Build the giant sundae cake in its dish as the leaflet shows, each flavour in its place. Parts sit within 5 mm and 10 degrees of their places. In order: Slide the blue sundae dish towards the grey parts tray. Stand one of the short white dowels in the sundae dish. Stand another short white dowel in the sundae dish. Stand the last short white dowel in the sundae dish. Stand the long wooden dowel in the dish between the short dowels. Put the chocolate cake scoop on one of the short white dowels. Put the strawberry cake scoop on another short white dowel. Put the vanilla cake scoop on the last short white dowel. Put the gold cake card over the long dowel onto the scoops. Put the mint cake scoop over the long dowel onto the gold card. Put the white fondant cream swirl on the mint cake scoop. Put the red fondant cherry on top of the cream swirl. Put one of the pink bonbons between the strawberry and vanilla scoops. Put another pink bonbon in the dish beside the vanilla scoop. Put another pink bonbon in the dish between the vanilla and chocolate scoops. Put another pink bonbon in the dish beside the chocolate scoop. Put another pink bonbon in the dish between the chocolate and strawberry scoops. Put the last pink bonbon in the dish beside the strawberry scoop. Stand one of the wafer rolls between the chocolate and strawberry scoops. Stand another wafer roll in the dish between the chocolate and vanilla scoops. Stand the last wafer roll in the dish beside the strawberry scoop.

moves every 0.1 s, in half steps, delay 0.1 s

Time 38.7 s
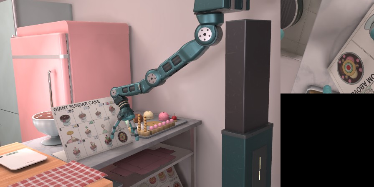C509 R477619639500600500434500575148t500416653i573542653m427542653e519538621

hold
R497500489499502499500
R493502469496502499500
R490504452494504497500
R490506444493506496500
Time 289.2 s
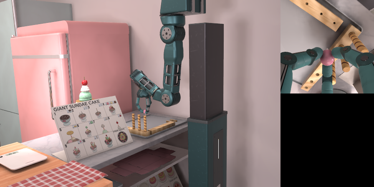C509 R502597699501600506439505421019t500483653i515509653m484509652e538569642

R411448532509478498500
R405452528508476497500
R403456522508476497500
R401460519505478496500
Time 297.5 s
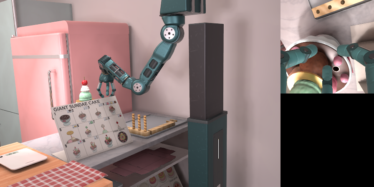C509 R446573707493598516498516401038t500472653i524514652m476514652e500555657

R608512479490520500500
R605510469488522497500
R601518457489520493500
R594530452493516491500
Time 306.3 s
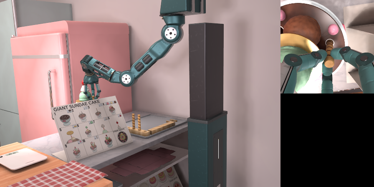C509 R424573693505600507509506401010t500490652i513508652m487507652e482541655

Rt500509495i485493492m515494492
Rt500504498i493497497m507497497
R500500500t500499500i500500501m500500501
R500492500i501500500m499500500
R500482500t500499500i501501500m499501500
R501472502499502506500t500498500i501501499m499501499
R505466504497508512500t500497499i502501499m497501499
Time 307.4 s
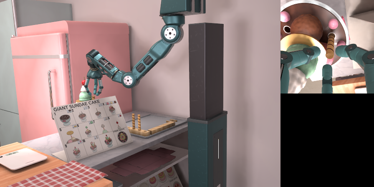C509 R426566694486599502493501400035t500476652i523513652m477513652e485543657

R533500513479548552500t500498500
R537502512476552551500
R541504511474556551500
R543504510472558552500
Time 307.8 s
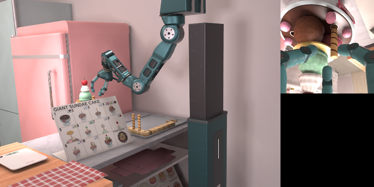C509 R432566697450587499462477411039t500473652i525514653m476514652e498553659

R542506508470560549500
R542508508470560546500
R543510507468562543500
R542510505465564543500
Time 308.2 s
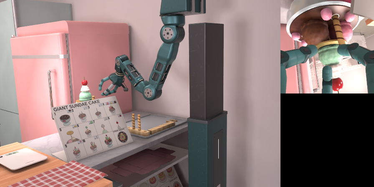C509 R441567699424565512442443441039t500472652i525514653m476514652e514562656

R542510505465566540500
R542510502464566538500
R544512501463566537500
R544512501462566532500
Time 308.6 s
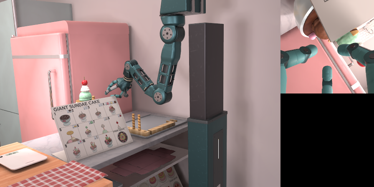C509 R450568700419547536446417488039t500472652i525514653m476514652e528567649

R541512501461568531500
R541514501459568529500
R542516498460568526500
R542516498458568525500
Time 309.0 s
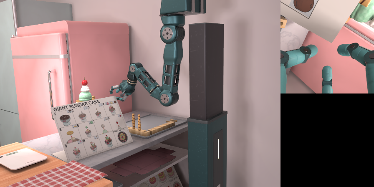C509 R459571701433544560472411535039t500472652i525514653m476514652e536569643

R542516498457568523500
R542518498456568522500
R542520495455568520500
R542520495455568517500
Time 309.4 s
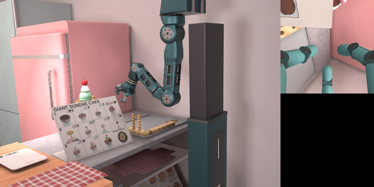C509 R469575700459556572512425565039t500472652i525514653m476514652e539569641

R541522494454570516500
R541524494453570514500
R539526492453568514500
R540528489451566512500
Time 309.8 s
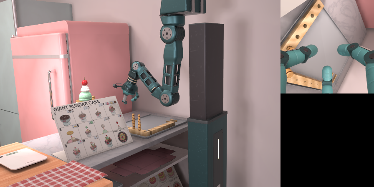C509 R478580699486577563554453569039t500472652i525514653m476514652e537569642

R539532488450566511500
R540536487449566512500
R538536483451564512500
R534538481453560511500
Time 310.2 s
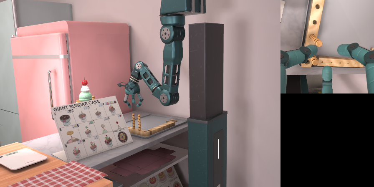C509 R487588695502594533587481547039t500472652i525514653m476514652e537568644

R528536484459552509500
R522530486466542509500
R516524488478530507500
R510516490486520505500
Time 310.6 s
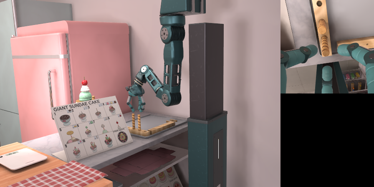C509 R493595691502600504599497516039t500472652i525514653m476514652e540569643

R504508495494512505500
R502502499
hold
hold
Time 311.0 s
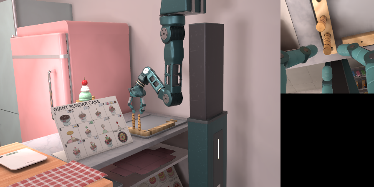C509 R493596690500600500600500509039t500472652i525514653m476514652e541569641

R500502500499500498500i499500500
R500514500t500505500i495497500m503498500
R498524501
R500532500t500505500i495497500m503498501
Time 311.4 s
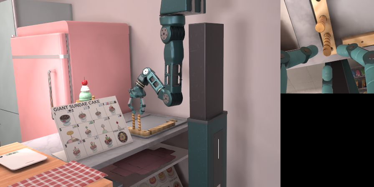C509 R494598690500600499600500509035t500475652i522513653m477513652e541569641

R500534500t500505500i495497500m503498500
R500526500t500505500i495497500m504498500
R500516500t500505500i495497500m504497500
Rt500505500i495497500m504498500
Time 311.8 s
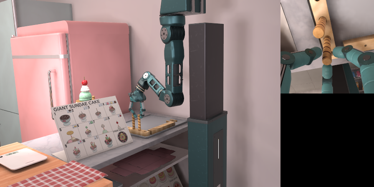C509 R493604690500600499600500509023t500481652i516509653m481511652e543569638

Rt500505500i495497500m504498500
Rt500505500i495497500m504497500
Rt500505500i495497499m504498500
Rt500502499i496498498m503498499
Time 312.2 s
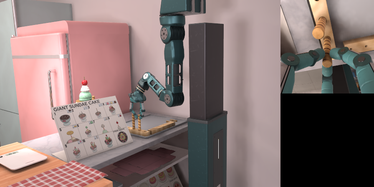C509 R493605690500600499600500509013t500487653i512507653m485509653e543569638

Rt500506496i491495494m509495495
Rt500510494i486492491m514492491
Rt500511494i485491491m515491491
R500498500
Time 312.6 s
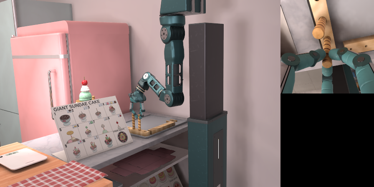C509 R493605690500600499600500509010t500488652i510506652m486508652e543569638

R500488500
R500472500
R500456500
R498442501
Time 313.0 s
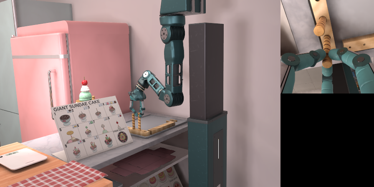C509 R494601690500600500600500509010t500488652i510506652m486508652e542569639

R487430503500500503500
R475422504496500505500
R456416509495500509500
R440416514493498513500
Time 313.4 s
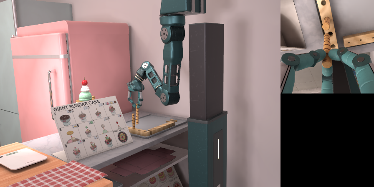C509 R490586690497600499600503509010t500488652i510506652m486508652e538568646

R426422519493496513500
R419428523493494513500
R416434525494494512500
R415438531496494508500
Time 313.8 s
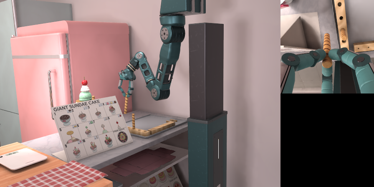C509 R474569694488599493598513511010t500488652i510506652m486508652e526564662

R413444538499492506500
R411448542501490504500
R410454547503490500500
R411458552508490497500
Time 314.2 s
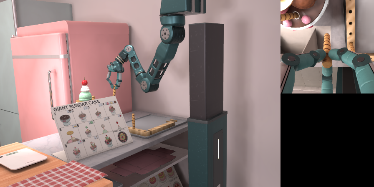C509 R455558702485599492597516518010t500488652i510506652m486508652e512554675

R409466556511490494500
R409476558511488491500
R408490561513488490500
R409504563514490489500
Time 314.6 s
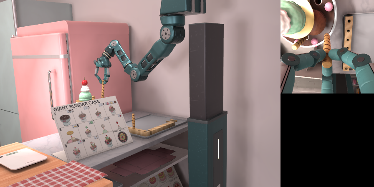C509 R436551714492600496596509526010t500488652i510506652m486508652e496538684

R412520553513492490500
R419534540508492494500
R436542519505494496500
R454540503500496497500
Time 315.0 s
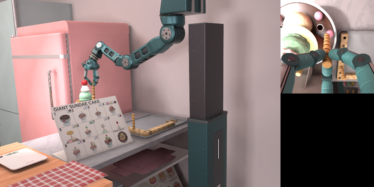C509 R418556724500600502594500533010t500488652i510506652m486508652e484520688

R471532495497498500500
R482522494
R492512496500500503500
R499504498
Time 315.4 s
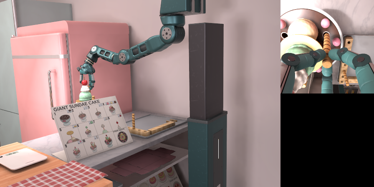C509 R412562723501600500594499534010t500488652i510506652m486508652e480513688

hold
hold
hold
R500504500499500498500
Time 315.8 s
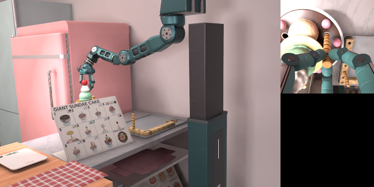C509 R412562723500600500594500534010t500488652i510506652m486508652e480513688

R500508500498500497500
R500510500
R500510500
R500512500
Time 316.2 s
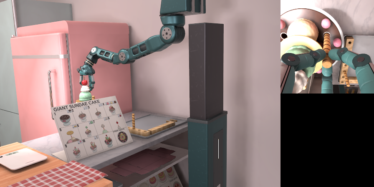C509 R412564723502600499594499534010t500488652i510506652m486508652e480512688

R500512500
R500512500
R502512499
R500510500
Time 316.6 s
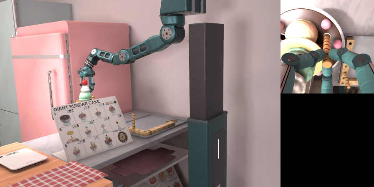C509 R412566723502600499594499534010t500488652i510506652m486508652e480512688

R500510500
R500510500
R500512500i486493492m514490491
R500512500
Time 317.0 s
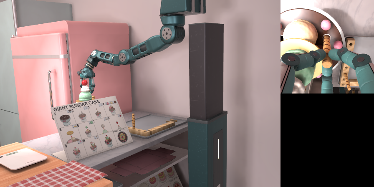C509 R412569723502600499594499534010t500488652i510506652m486508652e480513688

R500510500
R500512500
R500512500
R500512500
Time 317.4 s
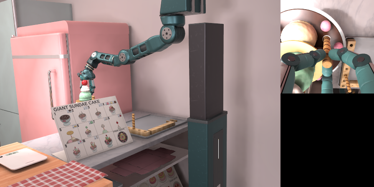C509 R412571723502600499594499534010t500488652i510506652m486508652e480513688

R500510500
R500510500
R500508500
hold
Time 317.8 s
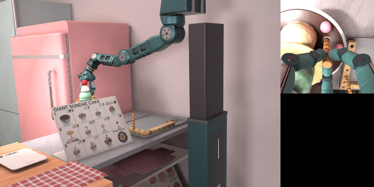C509 R412573723501600499594499534010t500488652i510506652m486508652e480513688

hold
Rt500507497i490495495m510493495
Rt500502499i497498499m503498499
R500502500t500499500i501500500m499500500
Rt500499500i501501500
R500504500t500498500i502501500m499501500
Rt500498500i502501500m498501500
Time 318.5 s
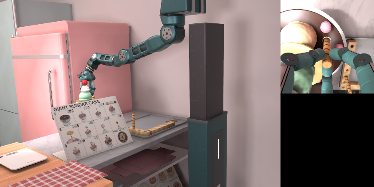C509 R412573723501600499594499534013t500487652i512507653m484509652e480512688

Rt500493500i507504500m494503500
Rt500487500i511507500m490506500
Rm492504500
Rm497502500
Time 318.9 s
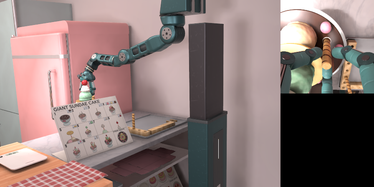C509 R412574723502600499594499534027t500479652i518510653m479512652e480512688

hold
hold
R500496500
R500486500
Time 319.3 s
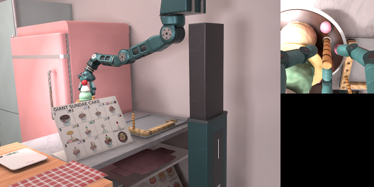C509 R412574723501600499594499534039t500472652i524514653m475514652e480512688

R502476499
R506464498
R515460496
R535466493501502502500
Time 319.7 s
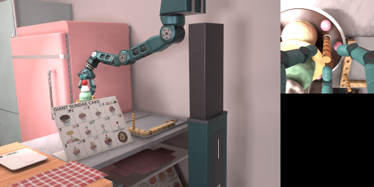C509 R413569723501600499594499534039t500472652i524514653m476514652e480514688

R554478488501504504500
R578498483502506503500
R594516478502506503500
R600534473504504502500
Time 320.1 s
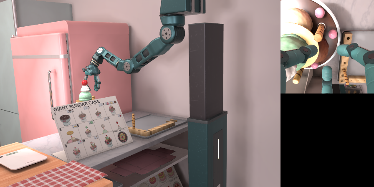C509 R423564721498600501595501532039t500472652i524514653m476514652e488529685

R598544470504504502500
R594552468503504500500
R592554469503504498500
R591556467503502498500
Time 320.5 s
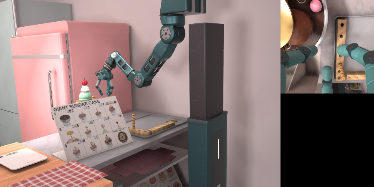C509 R444572715496600505596503528039t500472652i524514653m476514652e503549677

R590556463504502499500
R591554460504502499500
R589550461504504499500
R582546462504502499500
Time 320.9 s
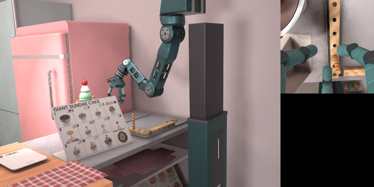C509 R463584707496600508596502527039t500472652i524514653m476514652e519561665

R576544464504502499500
R564538471503502498500
R550532479503502498500
R533524487504502499500
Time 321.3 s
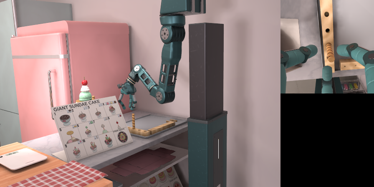C509 R479593700496599511597501525039t500472652i524514653m476514652e533567651

R521516491
R510508497
hold
hold
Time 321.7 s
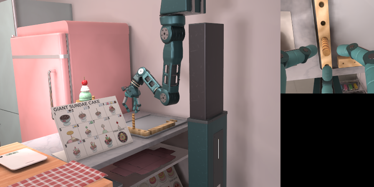C509 R484596698497599513597500524039t500472652i524514653m476514652e538568646

hold
R500512500t500502501i497498500m502499501
R499524498t500504501i495497500m504498501
R499532498t500505500m504498500
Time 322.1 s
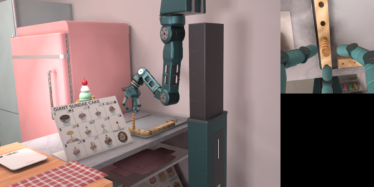C509 R484598698497599513597500524038t500473652i523513653m476514652e538568645

R500534500t500506500i495497500m505497500
R500526500t500506500i495497500m505497500
R500516500t500505500i495497500m505497500
Rt500506500i495497500m506497500
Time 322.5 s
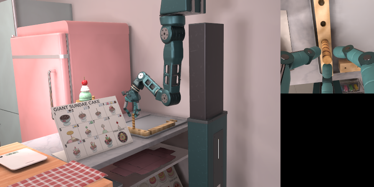C509 R484604698497599513597500524024t500480653i517510653m481511653e539569643

R500502500t500506500i495497500m506497500
Rt500505500i495497500m506497500
R500500500500502500500t500501499i498499499m502499499
Rt500505497i493496496m507496496
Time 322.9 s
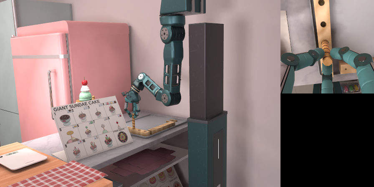C509 R484605698497599513597500524013t500486653i513507654m486508654e539569643

Rt500510495i487493492m513493492
Rt500513494i484491490m516490490
hold
R500498500
R500488500t500511494
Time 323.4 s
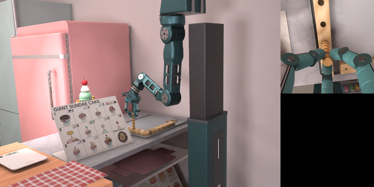C509 R484605698497599513597500524010t500487652i511507652m487507653e539569643

R500474500
R500458500
R498446501
R489442506
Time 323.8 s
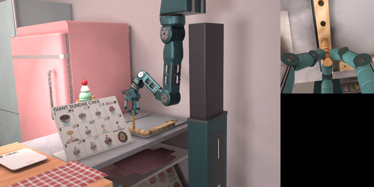C509 R484600698497599513597500524010t500487652i511507652m487507653e538569644

R477442513497502500500
R458434518494504499500
R442428517490504500500
R430426511487502500500
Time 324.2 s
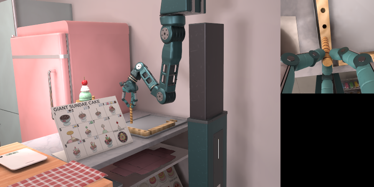C509 R480587700497599512598500522010t500487652i511507652m487507653e531567653

R424428506486500498500
R419430497483500498500
R416432489484498499500
R415434482486498501500
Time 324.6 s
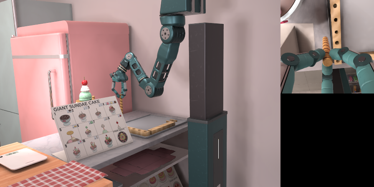C509 R464572701498600501598501521010t500487652i511506652m487507653e515559668

R414438478484498502500
R415440475484498502500
R414442473485498504500
R413446469488498504500
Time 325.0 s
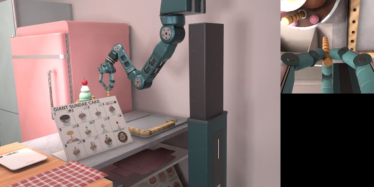C509 R446558696498599490597504522010t500487652i511506652m487507653e500547675

R411450468489500506500
R410452466493502508500
R409456467496502508500
R405464470498504507500
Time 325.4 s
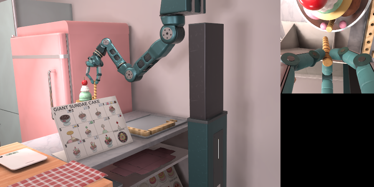C509 R427547689495598482597509522010t500487652i511506652m487507653e487536676

R403472476501506507500
R408488486506506508500
R417504494512506506500
R431526508517504502500
